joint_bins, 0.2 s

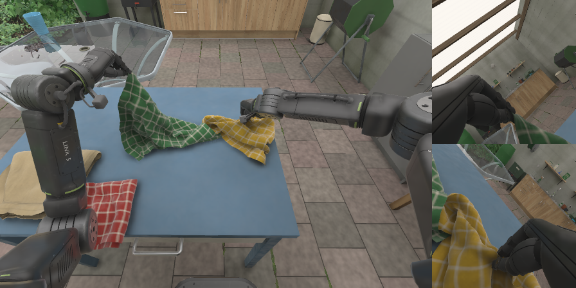R joints 90 32 -110 85 50 -38 61, 649 -104 864, 14 4 -99, 94 30 14, 0, tips 14 31 106, 17 43 106, 2 39 106, -10 39 103, -23 40 92. L joints 31 20 7 116 -141 67 172, 603 242 1081, 67 -22 -71, -67 22 -71, 0, tips 13 -38 105, 20 -42 105, 4 -39 106, -11 -38 102, -23 -39 92. Torso joints 678. Base. Head 0 50. Camera 131 0 1344, 64 0 -77, 0 -100 0

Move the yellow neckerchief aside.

128 128 128 128 128 128 128 0 127 126 129 128 129 129 128 130 129 127 130 128 128 130 129 128 128 128 128 128 128 128 0 128 128 128 128 128 128 128 128 128 128 128 128 128 128 128 128 128 128 128 128 128
